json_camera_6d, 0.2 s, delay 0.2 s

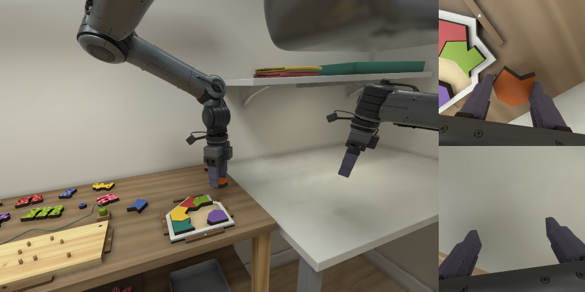R 394 62 653, -13 91 40, 57 -26 78, 94. L -3 109 691, 3 95 30, 44 -28 85, 53. Base. Camera 365, -4 -96 -29
{"right": {"position": [0.394, 0.062, 0.653], "rotation": [-0.812, -0.329, 0.482, 0.568, -0.258, 0.782], "gripper": 0.094}, "left": {"position": [-0.003, 0.109, 0.691], "rotation": [-0.897, -0.102, 0.431, 0.441, -0.280, 0.853], "gripper": 0.053}, "base": [0.000, 0.000, 0.000]}

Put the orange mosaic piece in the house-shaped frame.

{"right": {"position": [0.393, 0.063, 0.653], "rotation": [-0.812, -0.328, 0.482, 0.568, -0.258, 0.782], "gripper": 0.094}, "left": {"position": [-0.017, 0.115, 0.659], "rotation": [-0.499, -0.238, 0.833, 0.866, -0.177, 0.468], "gripper": 0.043}, "base": [0.000, 0.000, 0.000]}
